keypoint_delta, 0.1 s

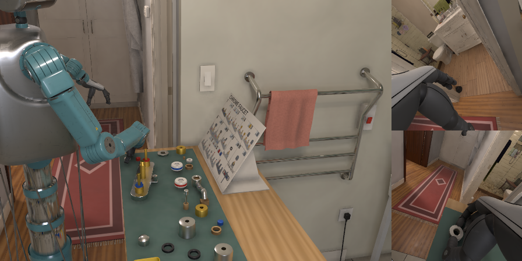R -285 776 1475, -30 95 0, 1 0 100, 13, tips 18 26 106, 18 63 108, 6 44 72. L -467 617 1753, 0 100 0, -71 0 -71, 96, tips 15 12 123, 21 -106 124, 4 -106 125. Base. Camera 780, 1 39 92, 100 -2 0

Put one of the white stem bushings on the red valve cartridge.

R500489500500500505500500496t499502500i501496499m500500497 L500500500 B500500500
